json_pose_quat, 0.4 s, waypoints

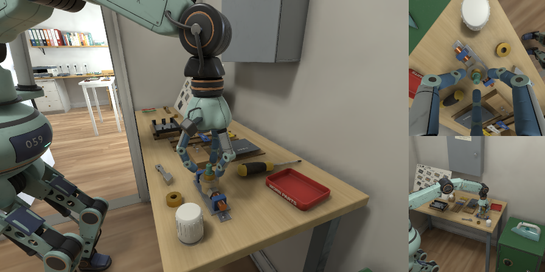R 621 -220 82, -1 -1 -100, -65 76 0, 46, tips 0 -31 147, 27 15 147, -27 15 146. Camera 622 -576 296, -2 92 -38, 100 1 -3
{"arm": {"position": [0.621, -0.220, 0.082], "rotation": [0.006, 0.348, -0.938, 0.002], "gripper": 0.046, "thumb": [0.000, -0.031, 0.147], "index": [0.027, 0.015, 0.147], "middle": [-0.027, 0.015, 0.146]}}

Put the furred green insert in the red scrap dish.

{"arm": {"position": [0.622, -0.220, 0.077], "rotation": [0.003, 0.348, -0.937, 0.003], "gripper": 0.040, "thumb": [0.000, -0.026, 0.147], "index": [0.023, 0.013, 0.147], "middle": [-0.023, 0.013, 0.146]}}
